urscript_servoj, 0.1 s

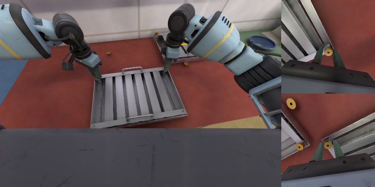R joints 104 25 -67 85 75 -104 152, 569 -137 59, 1 1 -100, -99 10 -1, 32. L joints 130 45 -104 105 -84 82 -151, 507 224 56, 0 0 -100, 49 87 0, 31. Torso joints 382. Base. Head 0 60. Camera 190 0 418, 50 0 -87, 0 -100 0
servoj([1.8222, 0.4408, -1.1781, 1.4909, 1.3100, -1.8177, 2.6451]) # right
rq_move(182) # right
servoj([2.2643, 0.7846, -1.8187, 1.8249, -1.4676, 1.4305, -2.6373]) # left
rq_move(183) # left
set_torso([0.382])
set_base([0.000, 0.000, 0.0000])
set_head([-0.0007, 1.0480])

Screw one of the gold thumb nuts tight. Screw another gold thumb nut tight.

servoj([1.8418, 0.4565, -1.2131, 1.4960, 1.3413, -1.7794, 2.1746]) # right
servoj([2.2802, 0.7814, -1.8422, 1.8230, -1.4572, 1.4164, -2.1606]) # left
rq_move(182) # left
set_base([0.000, 0.000, -0.0001])
set_head([-0.0019, 1.0465])
